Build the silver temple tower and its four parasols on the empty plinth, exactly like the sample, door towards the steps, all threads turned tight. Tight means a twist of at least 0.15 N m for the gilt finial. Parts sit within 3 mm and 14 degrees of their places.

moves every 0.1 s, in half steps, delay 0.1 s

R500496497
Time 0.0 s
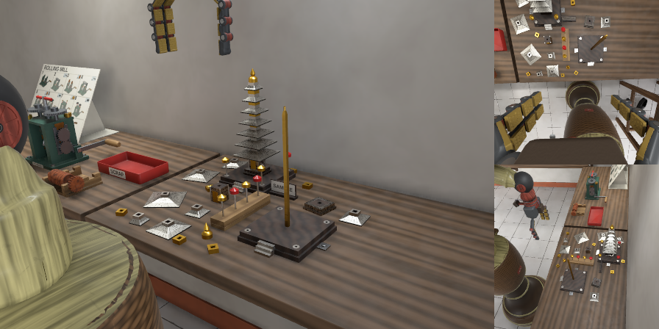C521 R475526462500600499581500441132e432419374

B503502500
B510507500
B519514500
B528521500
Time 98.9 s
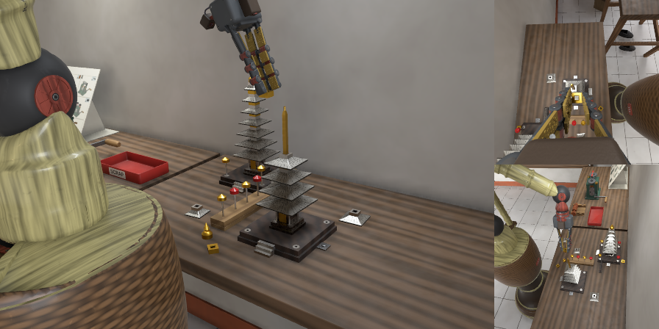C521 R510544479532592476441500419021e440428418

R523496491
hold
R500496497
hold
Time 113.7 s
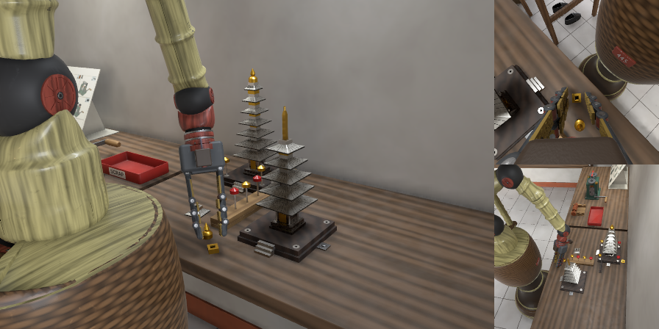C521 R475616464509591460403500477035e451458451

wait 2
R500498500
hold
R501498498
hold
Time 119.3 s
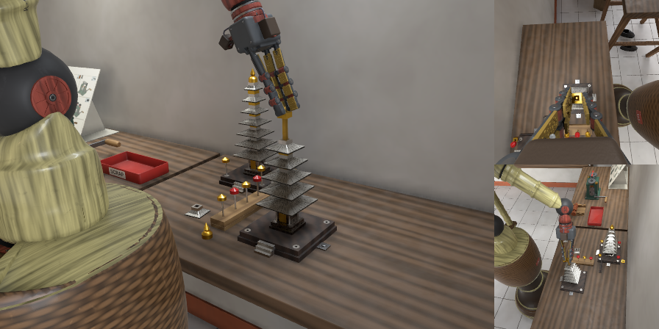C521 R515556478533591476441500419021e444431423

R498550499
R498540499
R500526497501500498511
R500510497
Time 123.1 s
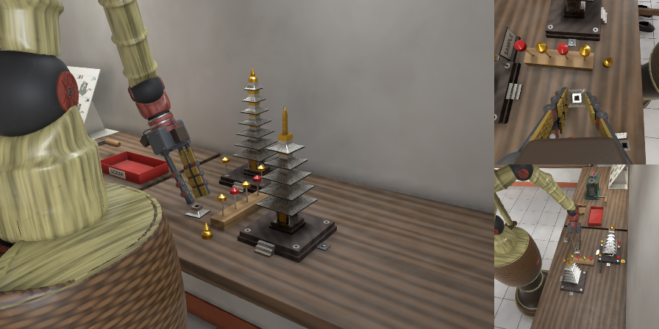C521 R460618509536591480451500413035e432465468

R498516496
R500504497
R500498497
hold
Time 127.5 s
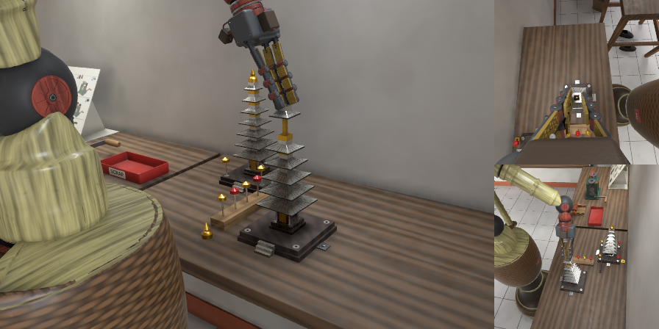C521 R515553478533591476440500420019e443431422

R500542497
R501526498500500500513
R500510497
R500504497
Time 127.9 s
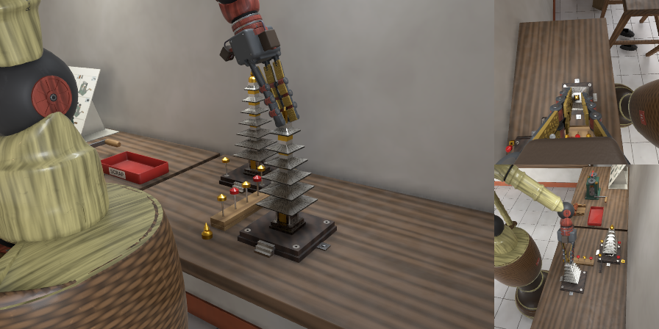C521 R515561478533591475440500420019e446434426

hold
hold
hold
hold
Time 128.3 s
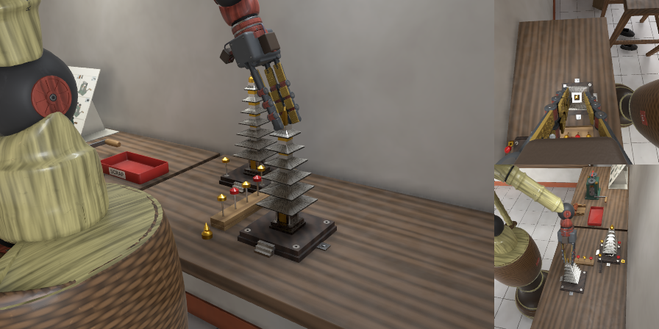C521 R515562478533591475440500420032e446434426

hold
hold
R485488509
R469480522500500500540
R456472534503498500540
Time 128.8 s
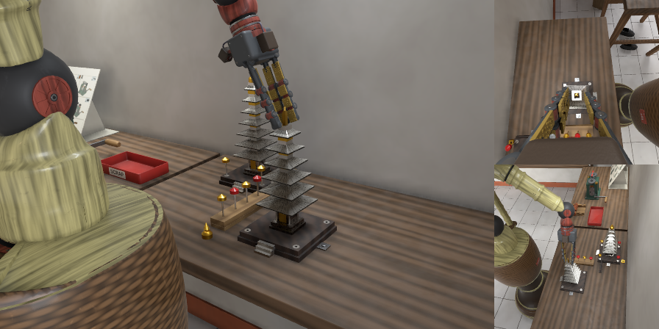C521 R513561479533591475440500420032e446434426

R456472544506492499540
R482478560513474497540
R513492573519454495540
R534504585527440496540
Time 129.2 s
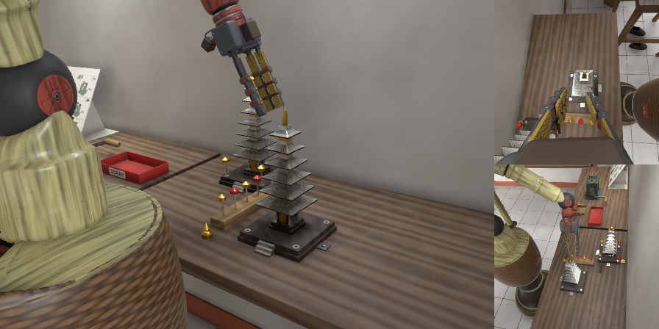C521 R507557491537592485451506413043e442432425

R540512590530434498540
R535516580530440501534
R529518565526452503500
R524518556522458502500
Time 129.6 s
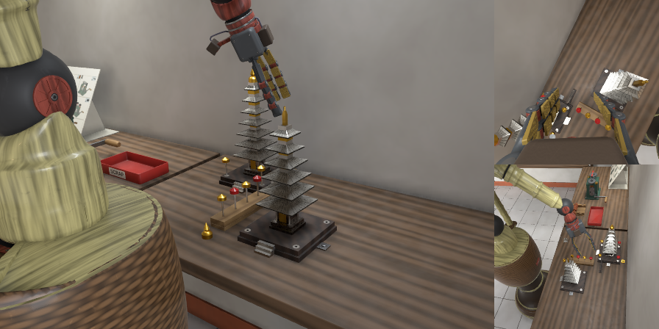C521 R514560508536591519490524403078e443433425

R521518551520464501500
R518518538517470501500
R519516531514476501500
R517516527513478503500
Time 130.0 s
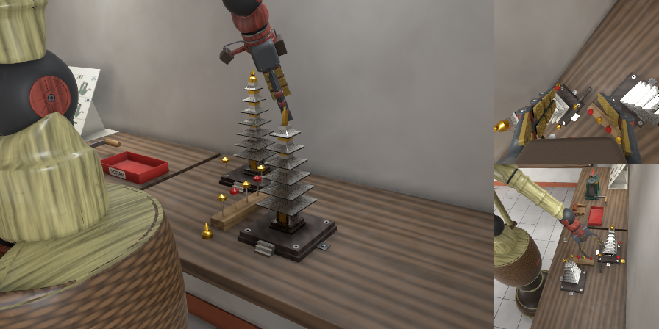C521 R517565518528589537513535407090e450433429

R516516528512478505500
R514518530512476505500e535532521
R518526541515468507500
R524536556518460510500
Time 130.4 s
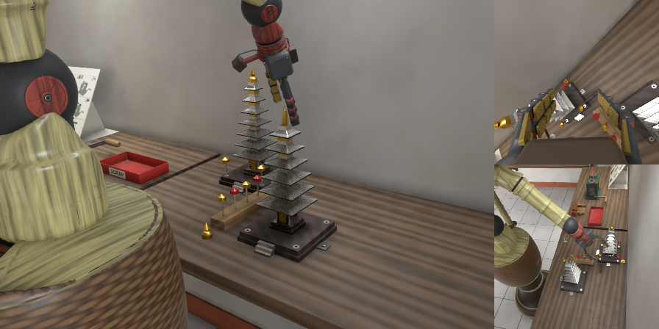C521 R520569525518586547527542413090e456438432

R528542564522456511500
R528542564523454513500
R526542566523454516500
R526542566520454516500
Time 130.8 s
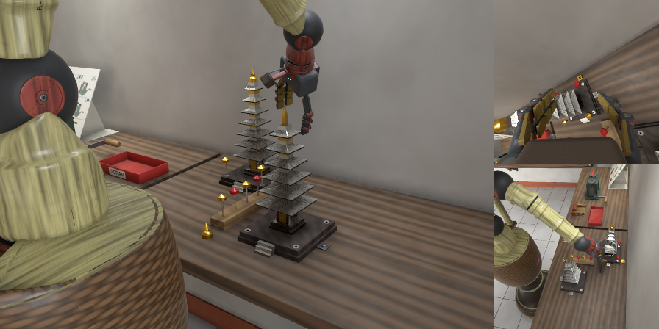C521 R525578539492580560547556432090e469455439

R525544562517456517500
R521544559517460517500
R510548557516466515500
R497554557513470513500
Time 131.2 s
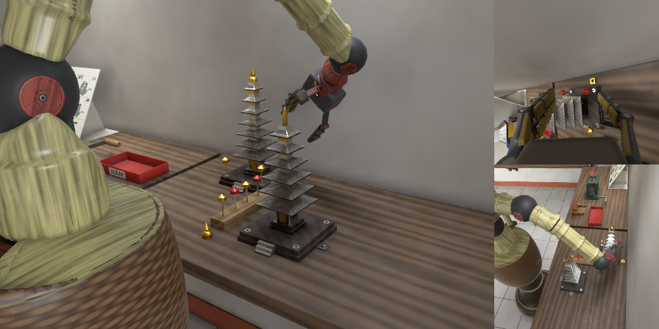C521 R530588553464570562557569455090e488476451

R483554553508480509500
R472554547503490505500
R469542534
R474530523
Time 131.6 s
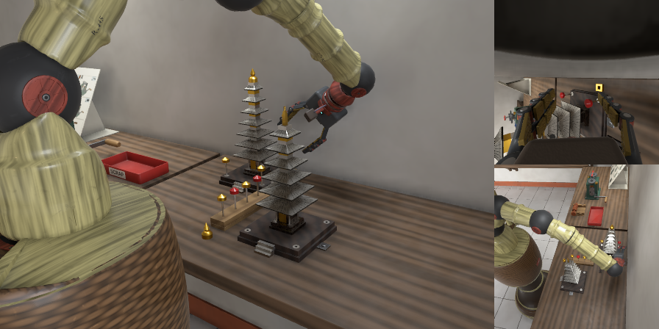C521 R527600564451565559557574465090e496494461

R487514510
R496504502
hold
hold
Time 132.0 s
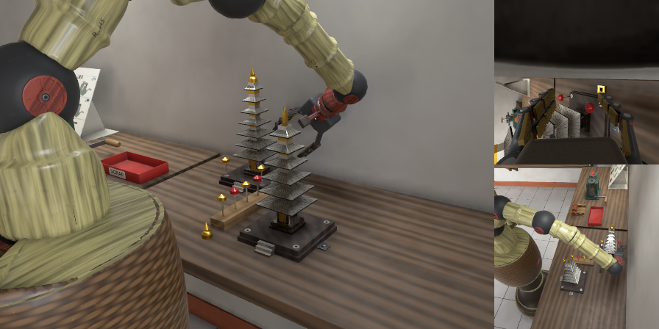C521 R524603566452565559557574465090e495497464

hold
hold
R497496497
hold
R497496497
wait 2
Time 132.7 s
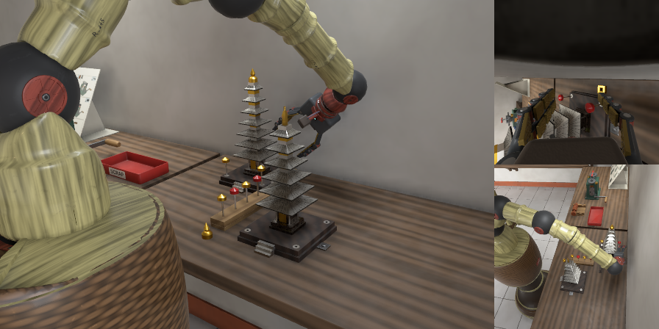C521 R524603566452565559557574465090e495497464

R492506506
R484516513
R479524519
R478524521503498500500
R479522519
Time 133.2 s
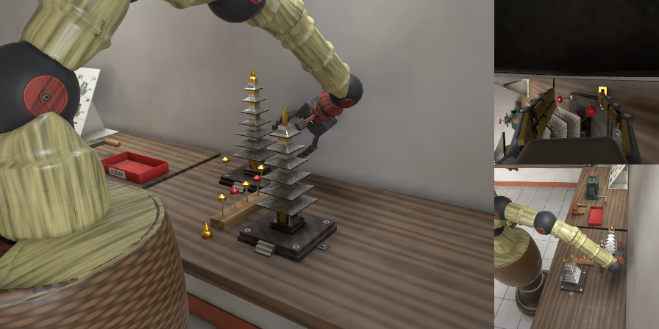C521 R522606569452565559557574465090e494500466

R482518519
R483516517
R483516514
R484516513
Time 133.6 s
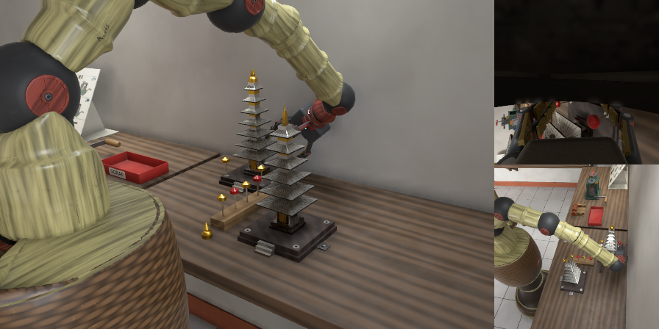C521 R517612574452564559558574467090e493505469

R486516514
R487514515
R488512511
R501506498
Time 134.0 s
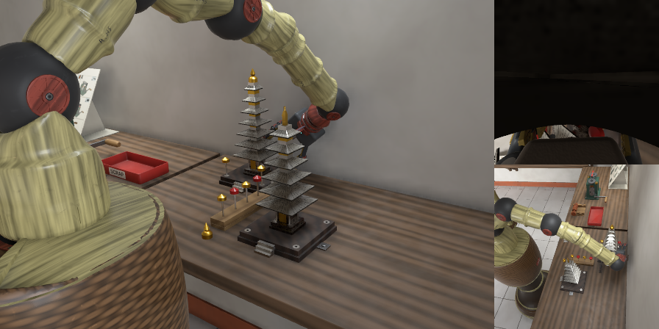C521 R515615577452564559558574467090e492508471

R518498484
R527496476
R529496474
R530496476
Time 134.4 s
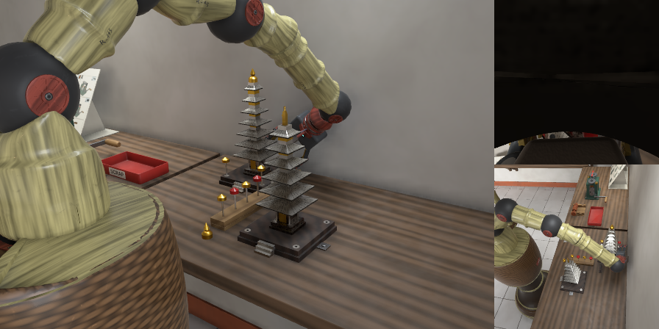C521 R517616575452564560558574467090e494509470

R530496476
R529496474
R529496474
R530496476
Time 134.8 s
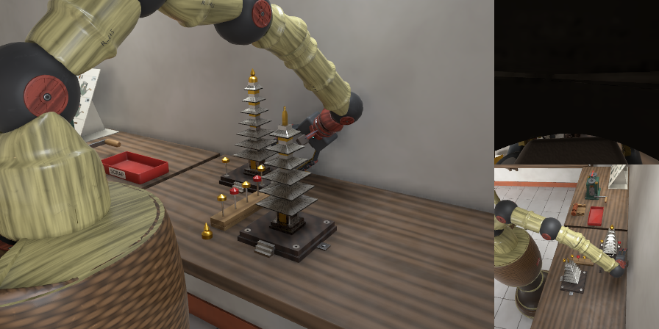C521 R525616570452564560558574467090e498509467

R529496477
R526496477
R521496481
R510496488
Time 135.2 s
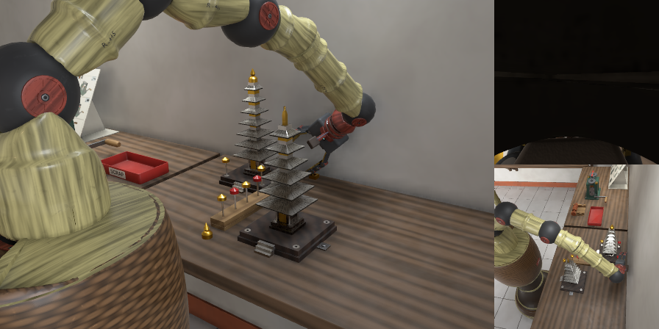C521 R530616566452564560558575467090e500510465

hold
hold
hold
R502480494
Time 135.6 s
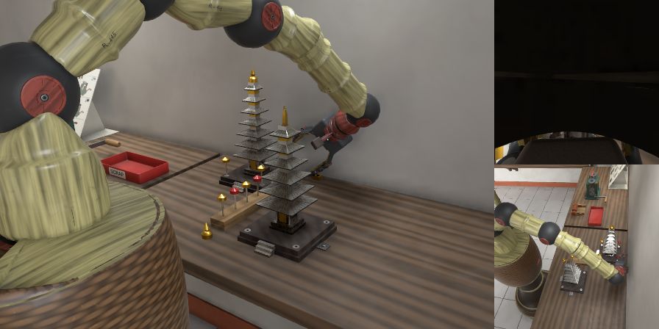C521 R532616565452564560558575467090e501510465

R505464488498500499460
R508454478496502492460
R505460465491502482460
R500470446484504469500
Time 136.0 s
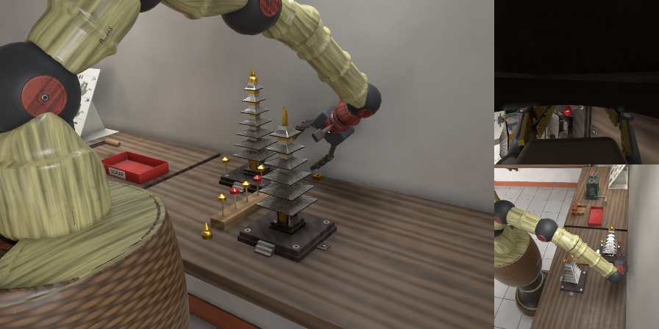C521 R533609561456568558561570464090e499500462

R498480433477506455500
R501490439473508447460
R507496459473508444460
R520506491473510444460
